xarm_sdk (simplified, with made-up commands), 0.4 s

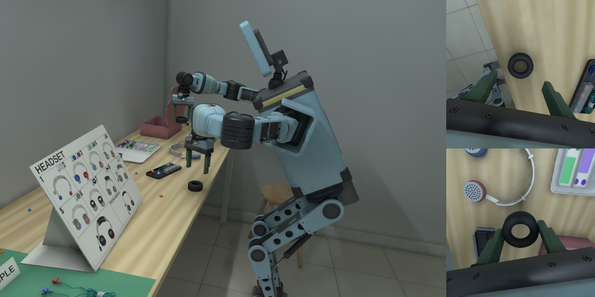R 606 -207 158, 1 1 -100, 95 32 1, 59. L 392 292 90, 0 0 -100, 89 -46 0, 80. Base. Camera 125 1550 586, 13 -94 -30, -98 -17 10
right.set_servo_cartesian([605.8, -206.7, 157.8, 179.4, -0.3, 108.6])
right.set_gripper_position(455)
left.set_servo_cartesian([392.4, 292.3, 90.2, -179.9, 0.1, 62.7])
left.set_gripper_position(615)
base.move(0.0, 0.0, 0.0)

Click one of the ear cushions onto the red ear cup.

right.set_servo_cartesian([537.6, -204.9, 117.3, 179.4, -0.3, 108.0])
right.set_gripper_position(380)
left.set_servo_cartesian([393.9, 288.4, 90.3, -179.9, 0.0, 62.3])
base.move(0.0, -0.1, 0.0)
